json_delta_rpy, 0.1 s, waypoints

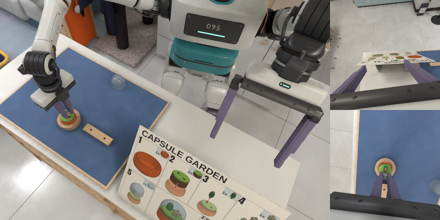R 509 -444 80, 0 0 -100, -94 33 0, 14. L 636 97 388, 48 -12 -87, -24 -97 0, 128. Base. Camera 864 -54 843, -51 -6 -86, -21 98 6

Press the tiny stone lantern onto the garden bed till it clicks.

{"right": {"position": {"x": 0.5, "y": -1.6, "z": -4.4}, "rotation": {"roll": 0.2, "pitch": -0.1, "yaw": 0.0}, "grip": 0.00}, "left": {"position": {"x": -0.8, "y": -0.9, "z": -0.5}, "rotation": {"roll": 0.0, "pitch": 0.0, "yaw": -0.3}}, "base": {"forward": -0.2, "left": 0.1, "turn_left": 0.0}}
